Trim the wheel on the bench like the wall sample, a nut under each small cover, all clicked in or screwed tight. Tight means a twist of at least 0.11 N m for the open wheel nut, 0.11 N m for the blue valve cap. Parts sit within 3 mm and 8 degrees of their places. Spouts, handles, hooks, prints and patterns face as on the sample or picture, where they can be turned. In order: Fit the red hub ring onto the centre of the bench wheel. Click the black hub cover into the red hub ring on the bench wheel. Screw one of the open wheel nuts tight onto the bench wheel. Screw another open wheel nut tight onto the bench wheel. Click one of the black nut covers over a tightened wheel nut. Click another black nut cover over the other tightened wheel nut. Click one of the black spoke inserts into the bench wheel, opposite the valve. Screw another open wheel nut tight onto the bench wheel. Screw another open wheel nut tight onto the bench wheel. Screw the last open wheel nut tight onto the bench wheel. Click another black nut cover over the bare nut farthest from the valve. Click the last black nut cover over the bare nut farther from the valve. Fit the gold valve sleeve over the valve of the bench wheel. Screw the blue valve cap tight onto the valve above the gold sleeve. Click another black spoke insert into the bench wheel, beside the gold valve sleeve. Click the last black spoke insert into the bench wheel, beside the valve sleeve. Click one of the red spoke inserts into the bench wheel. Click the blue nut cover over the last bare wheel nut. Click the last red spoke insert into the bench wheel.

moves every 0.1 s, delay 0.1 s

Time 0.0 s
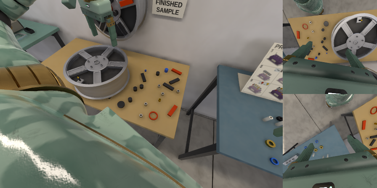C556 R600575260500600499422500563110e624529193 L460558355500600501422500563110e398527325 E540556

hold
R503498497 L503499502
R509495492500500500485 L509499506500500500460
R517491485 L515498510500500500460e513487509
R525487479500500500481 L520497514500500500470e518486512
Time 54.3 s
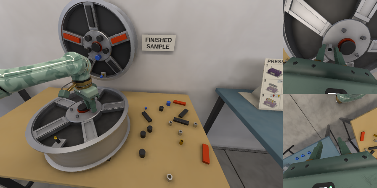C535 R622565255500600500407500536050e631538189 L440587344500600501408500539028e383539298 E521534

L500499499501448500500
L500499499501447500500
L500499500500447499500
L500500500500451499500e499494499
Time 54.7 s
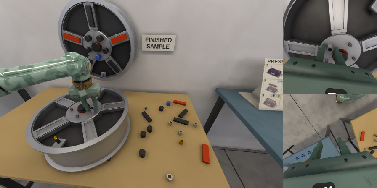C535 R622565255500600500407500536050e631538189 L440587344500600501408500461028e383537298 E521534

L500500499500470500500
L500499499
L500499499500499500500
L499500500500500500472
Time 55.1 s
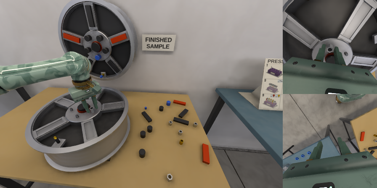C535 R622564255500600500407500536050e631538189 L440587344500600501428500430028e383536298 E521534

hold
hold
hold
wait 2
L500500500500523500500
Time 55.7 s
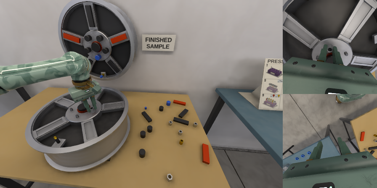C535 R622565255500600500407500536050e631538189 L440587344500600501428500430018e383536298 E521534

L500500500500546500500
L500500500500554500500
L500500500500554500500
L500500500500554500500
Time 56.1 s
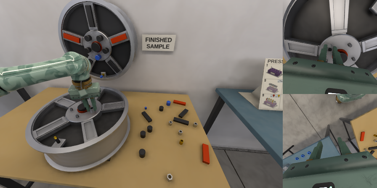C535 R622565255500600500407500536050e631538189 L440587344500600501400500499018e383538298 E521534

L500500500500554500500
L500500500500554500500
L500500500500554500500
L500500500500554501500
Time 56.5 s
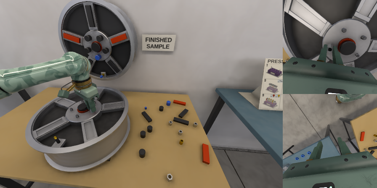C535 R622564255500600500407500536050e631538189 L440587344501600501432500573018e383540298 E521534

L500500500500554501500e500500500
L500500500500555500500
L500500500500555500500
L500500500500554500500
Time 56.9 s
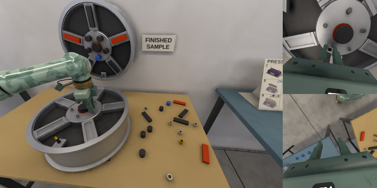C535 R622565255500600500407500536050e631538189 L440588344500600501509499600018e383541298 E521534

L500500499500554500500
L500500499500554500500
L500500499500554500500
L500500499500554501500
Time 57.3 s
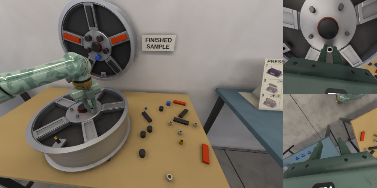C535 R622565255500600500407500536050e631538189 L440588344501600501579499561018e383543298 E521534

L500500499500554501500
L500500499500555500500
L500500499499555500500
L500500499499554500500
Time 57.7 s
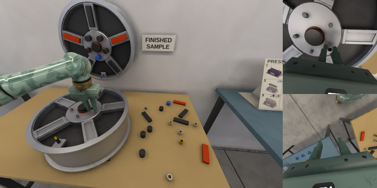C535 R622565255500600500407500536050e631538189 L440588344500600501598500482018e384546299 E521534

L500500499500554500500e501501501
L500500499500554501500
L499499499500554501500
L499499499500554500500
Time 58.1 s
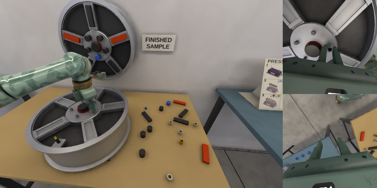C535 R622565255500600500407500536050e631538189 L440587344500600501553501415018e384547298 E521534

L499499500500550501510
L500499500500531501500
L500500499499511500500
hold
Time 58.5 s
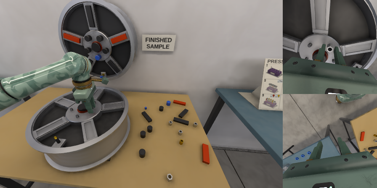C535 R622565255500600500407500536050e631538189 L440588344500600500507500400028e384548299 E521534

hold
hold
L500499500501477500500
L500499500501455500500
L500500499500448500500
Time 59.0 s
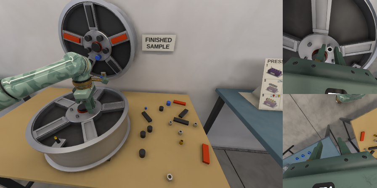C535 R622565255500600500407500536050e631538189 L440587344500600501531501405028e384547299 E521534

L500500500500448500500
L500500500500448500500
L500499500501447500500
L499499499501448500500
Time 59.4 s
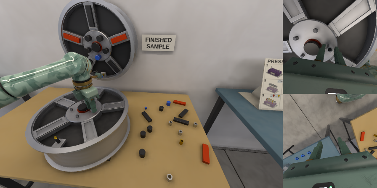C535 R622565255500600500407500536050e631538189 L440588344500600500590500456028e384545299 E521534

L499500499500448499500
L500500500500447499500
L500499500500448500500
L500499499500448500500
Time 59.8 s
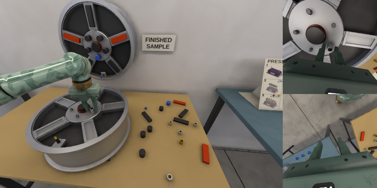C535 R622565255500600500407500536050e631538189 L440588344501600501594499534028e384544298 E521534

L500500499500447500500e499493499
L500500500500448500500
L500499500500448500500
L500499499500447500500
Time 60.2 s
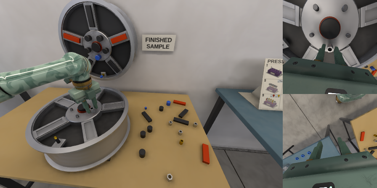C535 R622565255500600500407500536050e631538189 L440588344501600501541499591028e383542298 E521534

L500500499500448500500
L500499500500448500500
L500499500500447500500
L500500499500448500500
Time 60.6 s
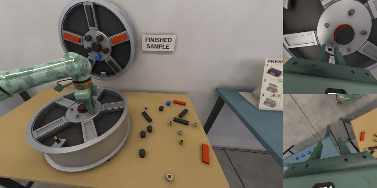C535 R622565255500600500407500536050e631538189 L440587344500600501462500593028e383540298 E521534

L500500499500448500500
L499499500501447500500
L500499500501448500500e499493499
L500500500500448500500
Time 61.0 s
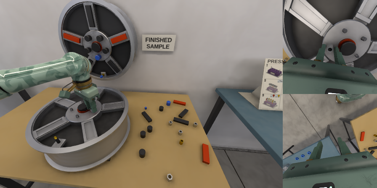C535 R622565255500600500407500536050e631538189 L440588344500600501407499537028e383538298 E521534

L500500500500448500500
L500499499500448499500
L500499499500451499500
L499499499500469500500
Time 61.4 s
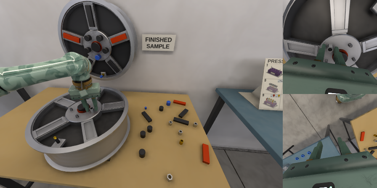C535 R622564254500600500407500536050e631538189 L440587344500600501409501460028e383536298 E521534

hold
L500500500
L500500500500500500472
hold
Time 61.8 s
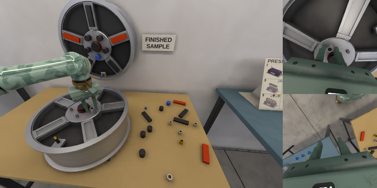C535 R622564254500600500407500536050e631538189 L440587344500600501417500444028e383536298 E521534

hold
hold
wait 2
L500500499500523500500
L500500499500546500500
